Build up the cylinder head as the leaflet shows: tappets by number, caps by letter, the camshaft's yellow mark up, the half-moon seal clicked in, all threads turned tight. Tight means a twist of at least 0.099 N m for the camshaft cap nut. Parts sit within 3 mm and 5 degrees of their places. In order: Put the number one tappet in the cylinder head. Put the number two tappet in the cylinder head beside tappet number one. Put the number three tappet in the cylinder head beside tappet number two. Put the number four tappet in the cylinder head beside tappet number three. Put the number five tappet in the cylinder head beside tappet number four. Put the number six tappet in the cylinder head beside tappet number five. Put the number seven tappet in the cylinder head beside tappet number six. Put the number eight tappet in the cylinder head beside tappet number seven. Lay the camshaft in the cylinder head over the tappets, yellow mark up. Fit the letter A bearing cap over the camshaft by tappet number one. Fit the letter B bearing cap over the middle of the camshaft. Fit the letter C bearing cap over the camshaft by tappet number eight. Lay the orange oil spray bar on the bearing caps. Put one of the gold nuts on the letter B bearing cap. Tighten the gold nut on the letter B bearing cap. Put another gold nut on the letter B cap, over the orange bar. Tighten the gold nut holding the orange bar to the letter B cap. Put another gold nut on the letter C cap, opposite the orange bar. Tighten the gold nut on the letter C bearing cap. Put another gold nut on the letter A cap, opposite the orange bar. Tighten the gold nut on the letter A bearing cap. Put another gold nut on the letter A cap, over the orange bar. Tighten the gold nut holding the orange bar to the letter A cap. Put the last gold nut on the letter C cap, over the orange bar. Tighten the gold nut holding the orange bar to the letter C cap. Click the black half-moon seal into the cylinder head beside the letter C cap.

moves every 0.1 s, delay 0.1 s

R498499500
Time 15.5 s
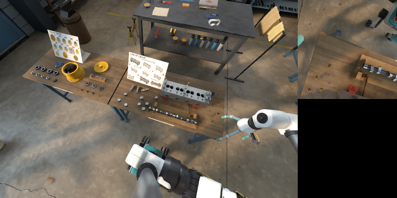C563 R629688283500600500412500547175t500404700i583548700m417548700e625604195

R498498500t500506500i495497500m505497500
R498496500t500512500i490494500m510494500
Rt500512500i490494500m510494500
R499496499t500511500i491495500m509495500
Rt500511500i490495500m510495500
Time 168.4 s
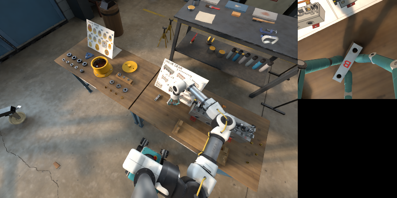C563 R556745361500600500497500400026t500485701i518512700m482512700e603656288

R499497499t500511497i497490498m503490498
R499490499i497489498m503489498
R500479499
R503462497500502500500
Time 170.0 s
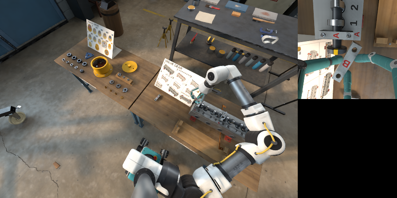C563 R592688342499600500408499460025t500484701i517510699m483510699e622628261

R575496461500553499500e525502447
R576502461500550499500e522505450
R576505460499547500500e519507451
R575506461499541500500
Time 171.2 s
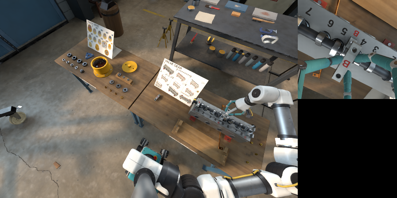C563 R642694316500600500417500556025t500484701i517510699m483510699e635633228

hold
R499499500
R499502500499500500500
R499504500
R499506500
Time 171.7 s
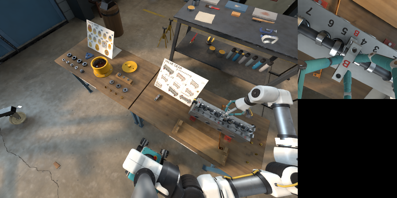C563 R643694317500600500417500557025t500484701i517510699m483510699e635633229

R499505500
R499505499
R498505499
R498505499
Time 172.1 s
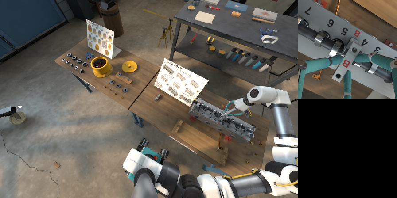C563 R643696317500600499418501557025t500484701i517510699m483510699e635634229

R498506499
R498505500
R498505500
R498505500
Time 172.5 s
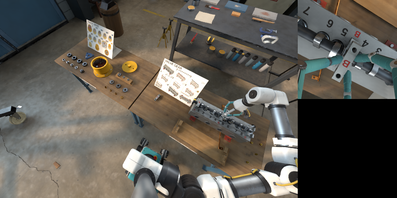C563 R643699316500600499418501557025t500484701i518510699m483510699e635635229

R499505500
R499505499
R499505499
R498505499
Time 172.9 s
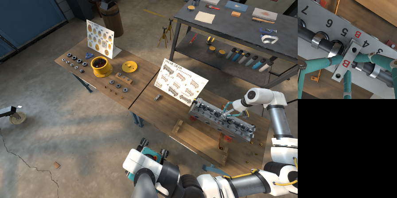C563 R643701317500600499418501557025t500484701i518510699m483510699e636636229

R498505499
hold
hold
hold
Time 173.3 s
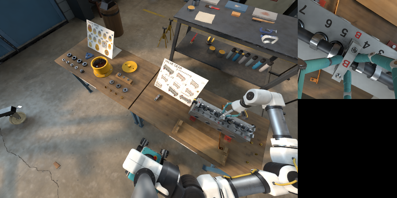C563 R643703316500600499417501556025t500484701i518510699m483510699e636637228

Rt500510497i499500500m500500501
Rt500504499i499500500m500500501
Rt500499500i500499500m500499500
Rt500498500i501499500m499499499
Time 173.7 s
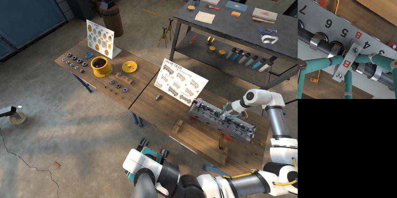C563 R643703316500600499418501557026t500485701i517512700m482512700e636637228

Rt500498500i502499500m498499499
Rt500498500i503500500m497501500
Rt500497500i504501500m496501500
Rt500491499i505503500m495502500
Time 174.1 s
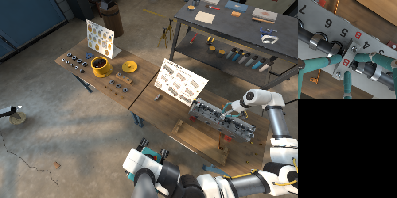C563 R643703316500600499417501557031t500481702i520511700m480512700e636637228

Rt500494499m497502500
Rt500498499i501501500m500501500
Rt500500499i498499500m502499500
R498489500i497498500m503498500
R496476501i497498500
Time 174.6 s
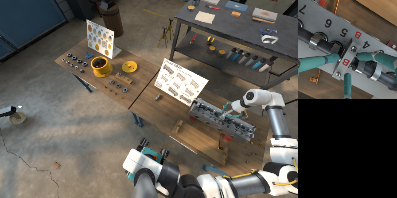C563 R643703316500600499418501557038t500476700i523514700m477513700e636637228

R480470509500496500500e496488509
R458475519500490500500e493486520
R437484530500479500500
R425490536500468500500
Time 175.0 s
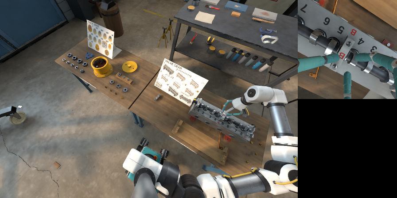C563 R638696319500600500416500554034t500476699i520512700m480512700e635634232

R420493538500457500500
R418494538500450501500
R418497537500444501500
R420500538500440501500e475497552
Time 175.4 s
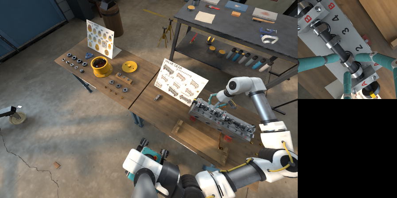C563 R614693331500600499401501514034t500476699i520512700m480512700e630630245

R421504537500437501500
R423508536500435501500
R425513535501435501500
R427517534501435501500
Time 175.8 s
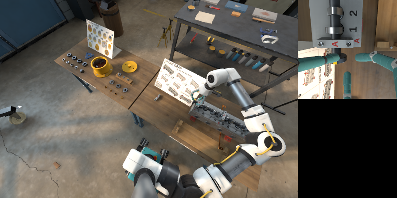C563 R589694344500600499415499448034t500476699i520512700m480512700e622629263

R428522533501435501500
R429526533501435500500
R429532534501435500500
R428536534501436500500
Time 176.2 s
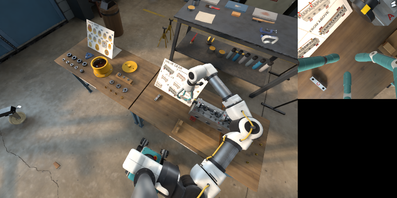C563 R566701355500600499471499404034t500476699i520512700m480512700e610634279

R428539534501439501500
R428540533501442501500
R429540532501449501500
R431539532501455500500
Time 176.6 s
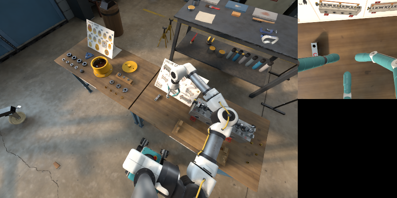C563 R544713366500600499540499408034t500476699i520512700m480512700e594641293

R443538526501467500500
R460538518502479500500
R478529509502490500500
R491517503
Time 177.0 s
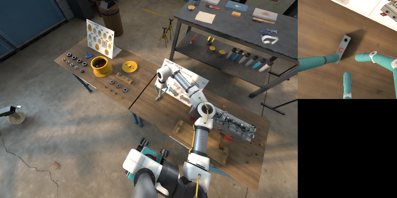C563 R525726375500600499574499433034t500476699i520512700m480512700e576649303

hold
hold
hold
R499509499t500496500i504502500m497502500
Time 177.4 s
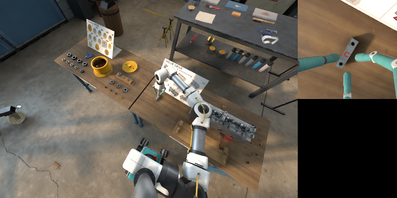C563 R523731377500600500576500435034t500476699i520512700m480512700e574652303

R499519499t500491500i508505500m492505500
R500528499t500490500i509505500m491505500
R500530499500499500500
R499529499
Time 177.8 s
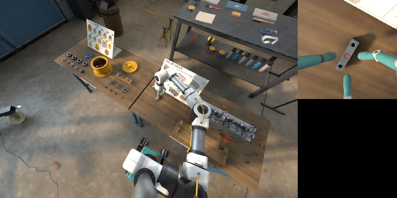C563 R523736377500600500576500435050t500468699i527516700m473516700e574654304

R499525499
R499517500
hold
hold
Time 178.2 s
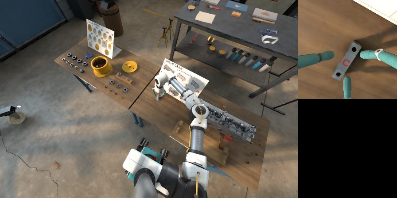C563 R523744376500600500577500436056t500465699i530517700m470517700e573659303

R498499499
hold
hold
Rt500503502i493496500m506496500
hold
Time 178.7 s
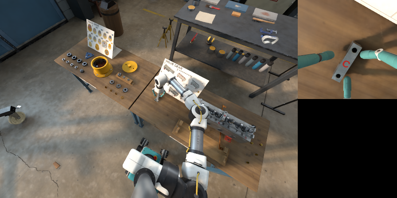C563 R523745376500600500577500436056t500465699i530517700m470517700e573659304

Rt500504502i493496500m506496500
Rt500507500i493496500m507497500
Rt500508500m507497500
Rt500508500
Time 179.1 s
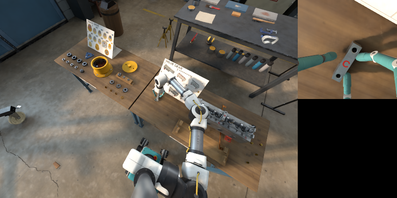C563 R523745376500600500577500436041t500471702i521512700m478513700e573659304

Rt500508500m502498500
Rt500508499
Rt500509499
Rt500509498
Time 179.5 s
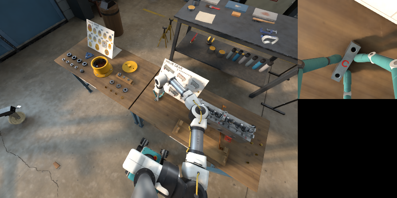C563 R523745376500600500577500436027t500482701i518511700m482510700e573659303

Rt500510497i499499499
Rt500511497i499497499m501497499
Rt500511496i498494498m502495498
Rt500511497i498491498m502492498
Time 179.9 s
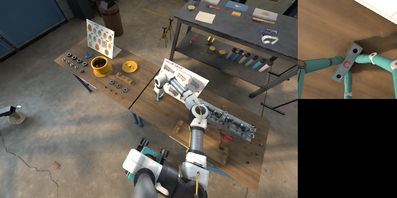C563 R523745376500600500577500436026t500486700i517513700m482512700e573659303

R499494499i498489498m502490498
R499485499i497489498m503489498
R504471497
R513458492
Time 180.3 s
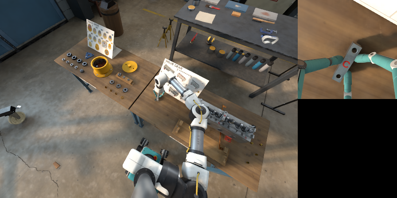C563 R523743376500600500577500436025t500485701i517511699m483511699e574659303

R528449484
R544445476e548466479
R555445469
R561445466499499500500
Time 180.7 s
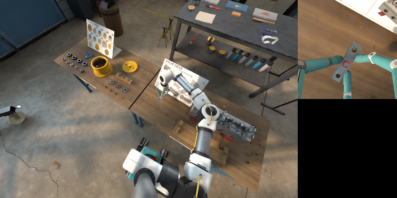C563 R533727371500600501577501436024t500485701i517511699m483510699e583650300

R562446464
R563446465
R563447464499499500500
R564449464499499500500
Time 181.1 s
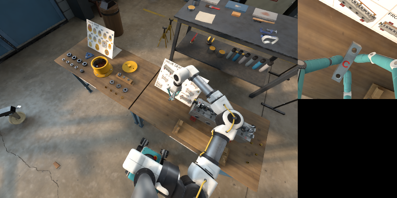C563 R551712362500600501577501437024t500485701i517511699m483510699e602640288

R566453463
R568457462499499500500
R570464460
R572470459499498499500
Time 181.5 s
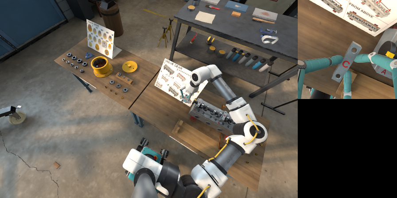C563 R575695348499600501578501437024t500485701i517511699m483510699e616634272

R574476459
R576482458499498499500e530499444
R577489457e527501444
R577494457499498500500
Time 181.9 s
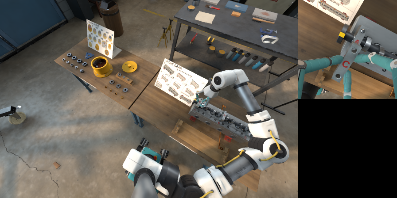C563 R599688335500600500579501439024t500485701i517511699m483510699e627632255

R577497457
R577500457
R577502457500499499500
R577502457500499499500
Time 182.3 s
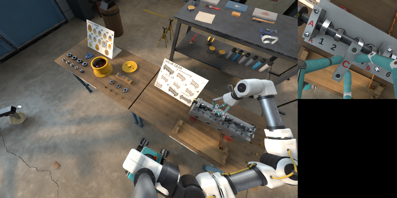C563 R624688321499600500580501440024t500485701i517511699m483510699e634634237

R577501457
R577501457500499500500
R577501457e503503468
R577501457499498499500
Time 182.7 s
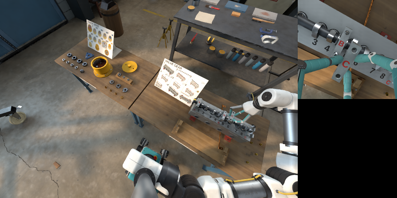C563 R650689307499600501581501441024t500485701i517511699m483510699e637638223

R576501457
R574500458
R564504463
R549511471
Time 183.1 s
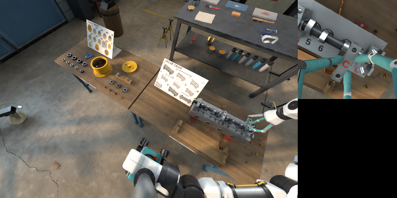C563 R674689293499600500582501442024t500485701i517511699m483510699e637638215

R530513482
R514510491
hold
hold
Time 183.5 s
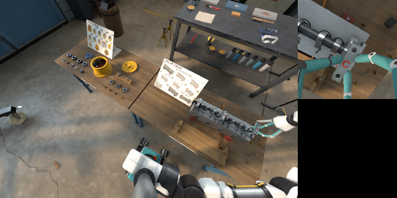C563 R685693287499600500582500443024t500485701i517511699m483510699e637639214

hold
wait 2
R498497500
hold
hold
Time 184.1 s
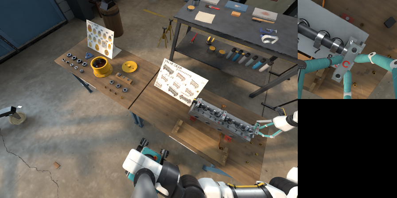C563 R685693287500600500582500442024t500485701i517511699m483510699e637639213

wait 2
R498500500501499500500
R498503501502498500500
R497505501502497500500
R498506500
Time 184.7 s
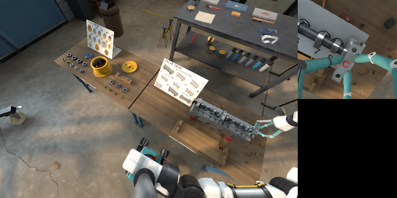C563 R685694287500600500582500443024t500485701i517511699m483510699e637640213

R497505500
R498505500
R498505500
R498506499
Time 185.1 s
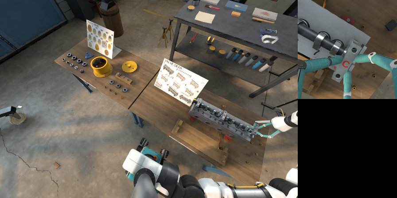C563 R685696287500600501583501445024t500485701i517511699m483510699e637641212

R498506499
R498506499
R498505500
R498505500
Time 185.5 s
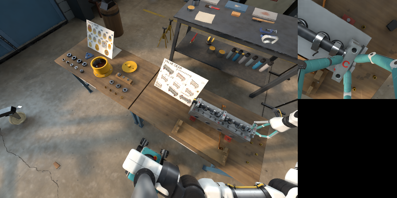C563 R685699287500600501583501445024t500485701i517511699m483510699e637642212

R498505499
R498505499
R498505499
hold
